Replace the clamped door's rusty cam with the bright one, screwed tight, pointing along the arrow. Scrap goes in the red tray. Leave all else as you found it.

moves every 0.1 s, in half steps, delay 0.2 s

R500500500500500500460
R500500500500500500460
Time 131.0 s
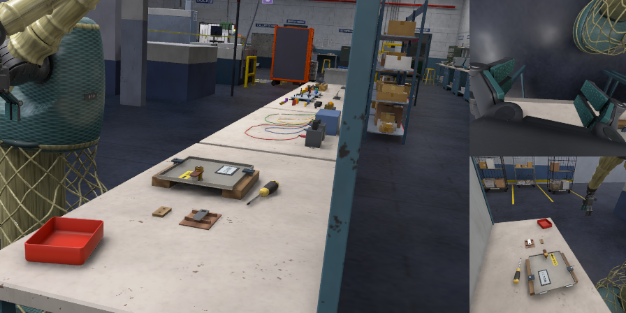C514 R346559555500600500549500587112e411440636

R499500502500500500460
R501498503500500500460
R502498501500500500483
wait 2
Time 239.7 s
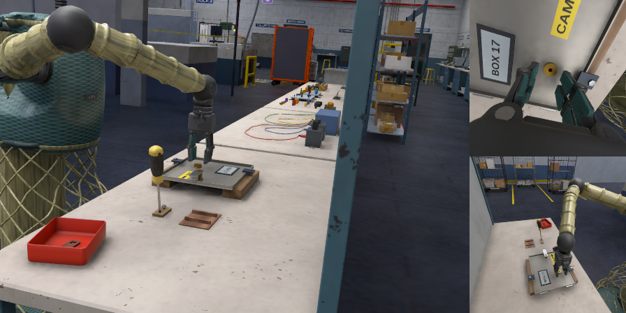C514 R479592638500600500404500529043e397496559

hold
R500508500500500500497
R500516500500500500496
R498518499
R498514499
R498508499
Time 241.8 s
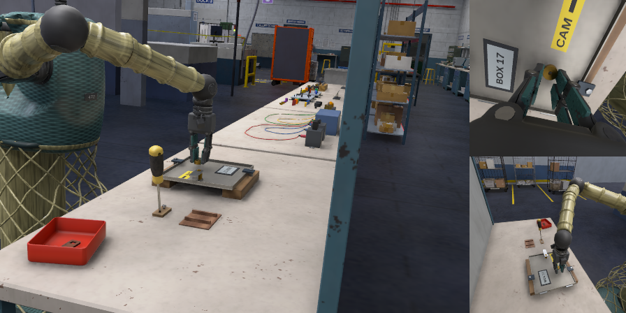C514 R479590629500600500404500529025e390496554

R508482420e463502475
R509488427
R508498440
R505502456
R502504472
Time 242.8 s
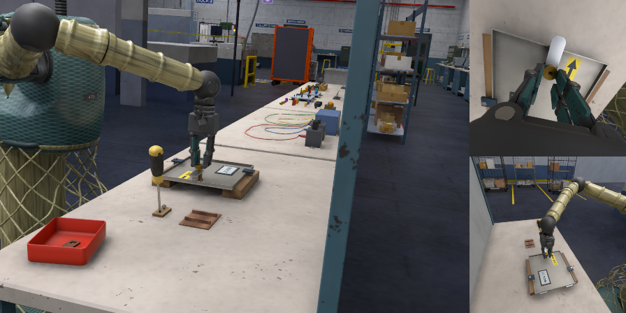C514 R482586602500600500404500529025e380496547

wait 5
R501502503
R501504503
R500504500
R500504500
R500504500
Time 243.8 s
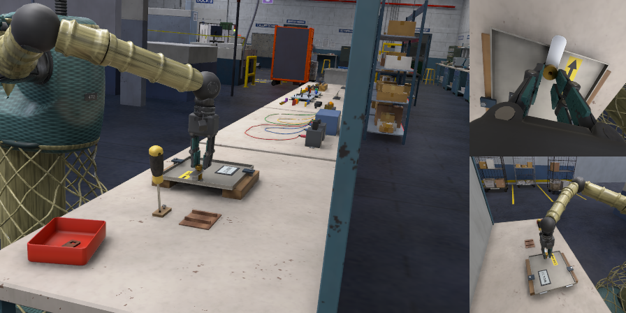C514 R482587602500600500404500529025e380497547

R499504502
R499504502e501510498
R500506500
R500506500
R500500500
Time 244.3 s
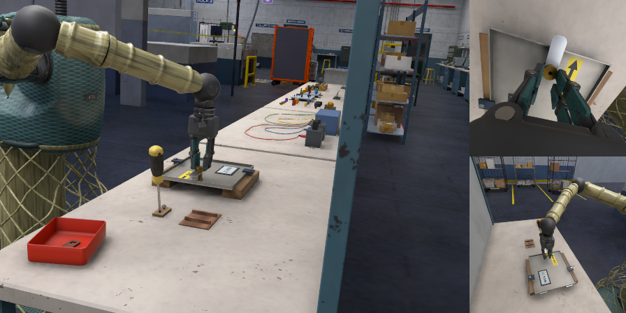C514 R482588602500600500404500529025e380498547

hold
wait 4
R501500503500500500513
hold
R500500500
hold
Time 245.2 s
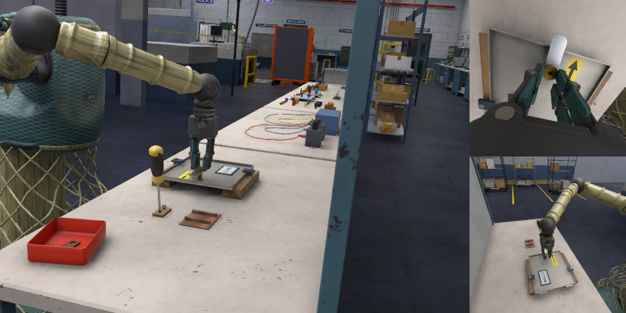C514 R482588602500600500404500529025e380498547

hold
hold
R500496500
R499478497500498500500
R496462489500492500500
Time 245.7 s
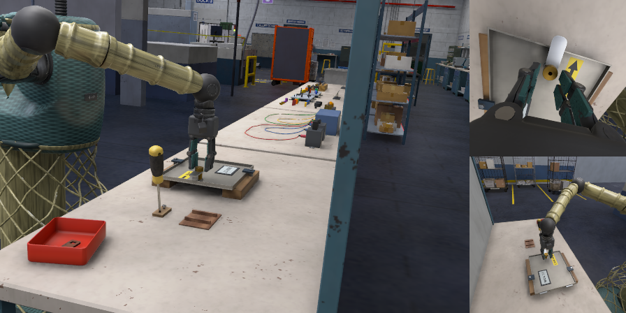C514 R482588602500600500404500529038e380498547

R485468460500476500500e466496483
R474486431500460500500e447514467
R465502412500454500500e438518463
R464510409500456500497e439520466
R463520411500462500497e440522468
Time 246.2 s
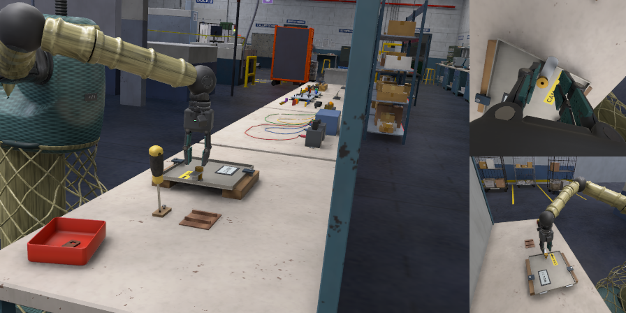C514 R476583586500600500400500499038e369498541

R464528414499470502496e444522473
R464536415499480502500e447522476
R464542420500488500500e451526478
R465542427500492500500e456528480
R468538435500492500497e461524484
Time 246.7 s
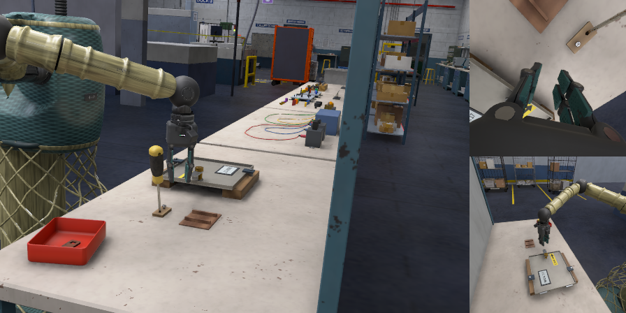C514 R467591565500600500402500478034e354505534

R477530448498494499500e472518489
R484520462498496499500
R490508482
hold
R501500503
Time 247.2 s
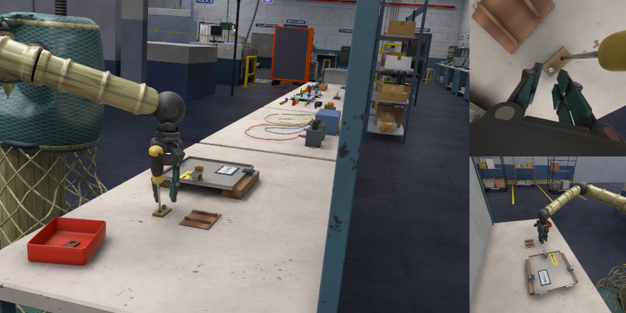C514 R461598552500600500404500473031e346509531

hold
hold
hold
R501508503500500500494
R501516503500500500490
R499520502
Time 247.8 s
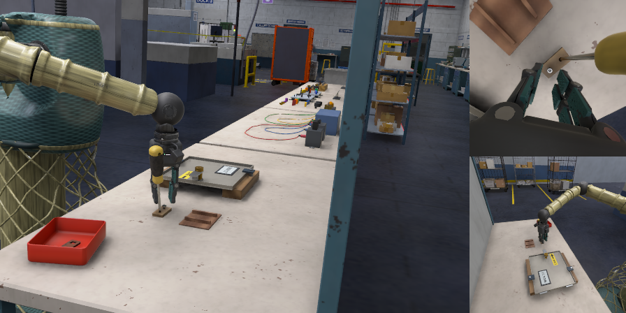C514 R461599553500600500404500474031e347509531

R499516502
R499508502
hold
R501498503500500500480
hold
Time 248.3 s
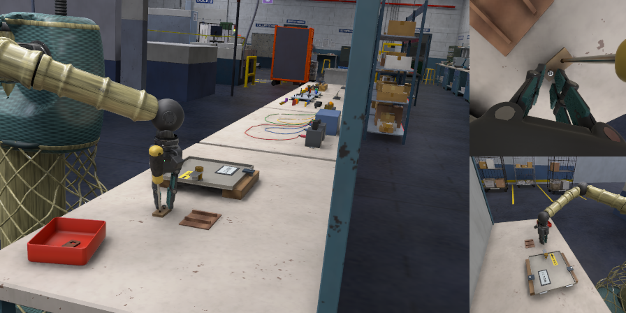C514 R461602553500600500404500474021e347510531

R500500500
R500500500
hold
hold
R500492500
R499484502
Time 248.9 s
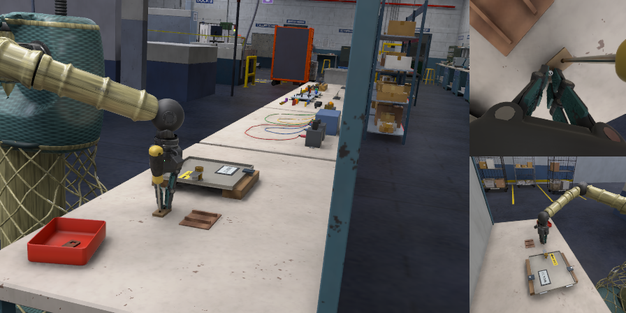C514 R461602553500600500404500474010e347510531

R501474503
R503466508e497490501
R513460530499506502500e513486506
R524456555499510502500e528482511
R532450574500514500500
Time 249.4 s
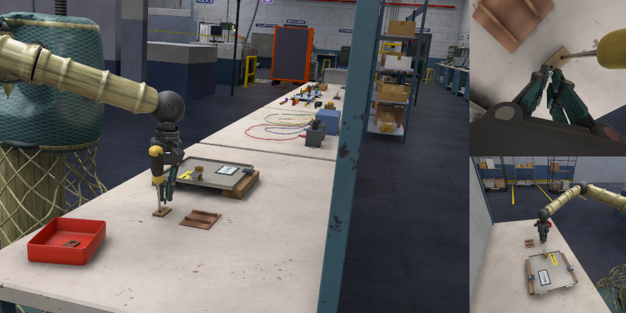C514 R462595555500600500403500475010e348507532

R533448583500516500500
R534452586500520500500e551470523
R537460587500526500500e556476526
R540474591500536500500e561476530
R541484593500544500500e566478534
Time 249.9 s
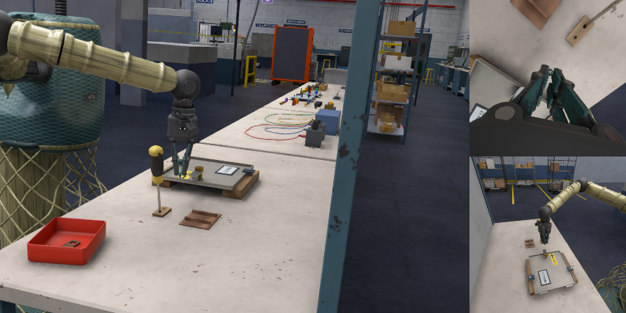C514 R471583577500600500400500493010e360499537

R538492590500544500500e565480536
R535498582500538500500e559486534
R526502564501524498500e544496524
R516504547501510498500
R506502525
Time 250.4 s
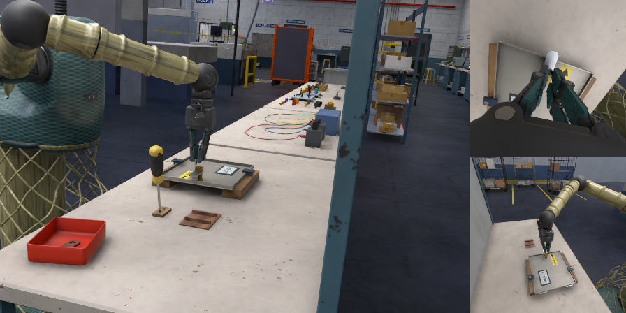C514 R481581600500600500404500528010e377495546

hold
hold
hold
hold
hold
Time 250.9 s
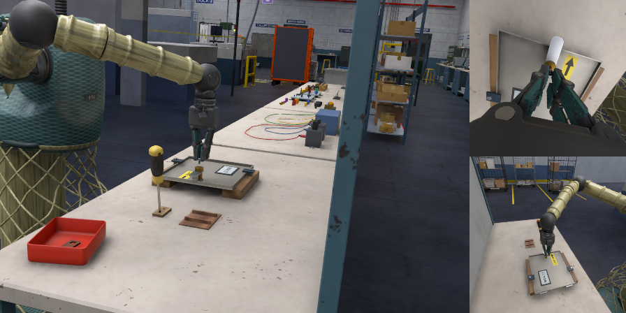C514 R482581602500600500404500528010e379495547

hold
R500500500
hold
R500502500
R500504500
R500506500
R502508501503500499500
R502508501
R500508500
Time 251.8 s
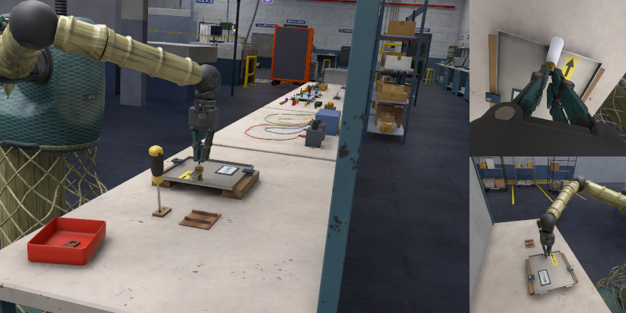C514 R482582602500600500404500528010e379495547

R500508500
R499508502
R499508502
R500508500
R500508500
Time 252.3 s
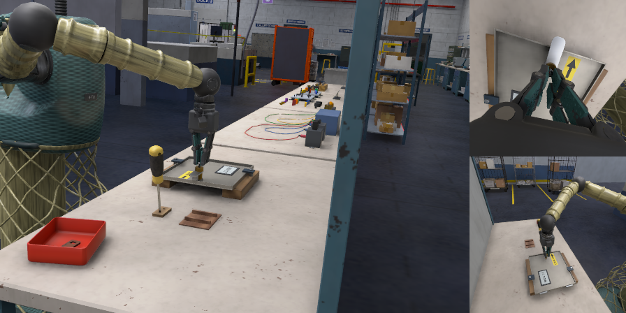C514 R482585602500600501404500528010e379496547

R499508502
R500500500
hold
hold
hold
hold
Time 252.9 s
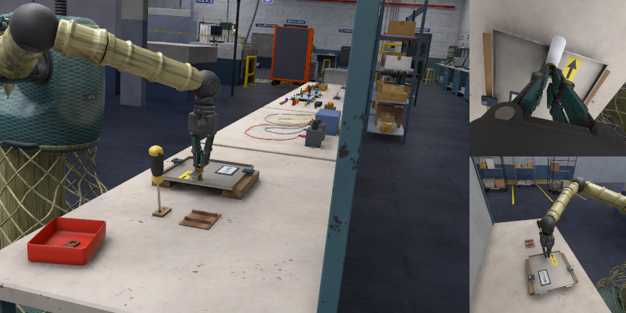C514 R482586602501600501404500528010e379497547

hold
R500500500500500500515
hold
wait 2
R502498501
R499484497
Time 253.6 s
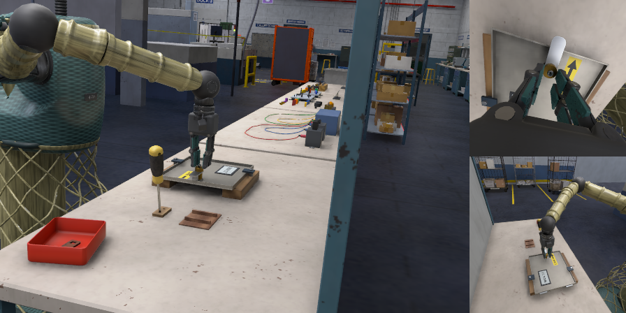C514 R482586602501600501404500528025e379497547

R497464492500498500507
R489450471500488500500
R480446443500476500506e453488479
R472444421500470500500e439494470
R467448413500466500506e436496471
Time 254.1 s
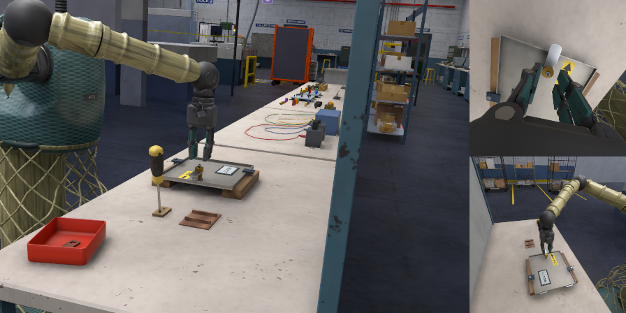C514 R479575593501600501401500516038e373493544

R468448411499464502500e437496474
R470446412497466501506e440496477
R471446414497466501500e441494480
R468448411499466502506e445498482
R467450413500466500500e447502482
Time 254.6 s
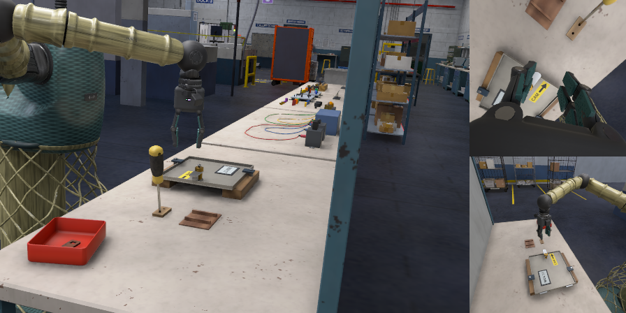C514 R471562571500600500401501487052e355492537

R470454412503464499503e446502484
R469460409506462496500e448512483
R468470406511460494500e445522482
R469482405518458490500e449530481
R472492406523458488500e457536483
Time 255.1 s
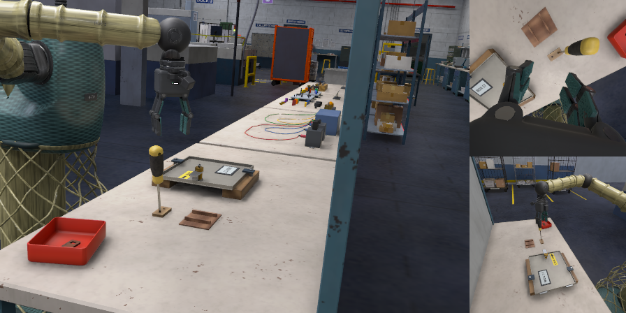C514 R462550546503600506411505454062e340495533

R479500425520466489500e473532488
R485502445517474492500
R490502469511484494500
hold
hold
